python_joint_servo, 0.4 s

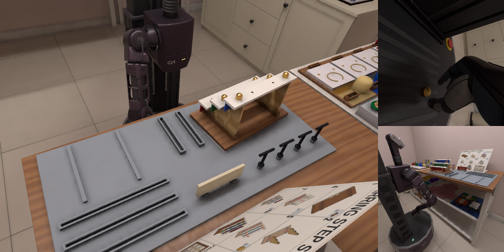R joints 28 15 -122 83 30 -14 -51, 86 79 281, 24 34 -91, -82 57 0, 17, tips 13 19 105, 13 61 106, 5 36 62, -8 34 56, -18 33 50. Torso joints 379. Base. Camera 982 -501 1399, -57 40 -72, 51 86 8
arm.servo_j([0.481, 0.264, -2.136, 1.446, 0.516, -0.241, -0.893])
arm.gripper.move(0.017)
arm.move_thumb(0.013, 0.019, 0.105)
arm.move_index(0.013, 0.061, 0.106)
arm.move_middle(0.005, 0.036, 0.062)
arm.move_ring(-0.008, 0.034, 0.056)
arm.move_little(-0.018, 0.033, 0.050)
torso.move(0.379)
base.move(0.000, 0.000, 0.000)

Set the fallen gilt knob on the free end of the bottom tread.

arm.servo_j([0.477, 0.241, -2.158, 1.387, 0.531, -0.199, -0.895])
arm.move_thumb(0.013, 0.018, 0.105)
arm.move_middle(0.005, 0.037, 0.063)
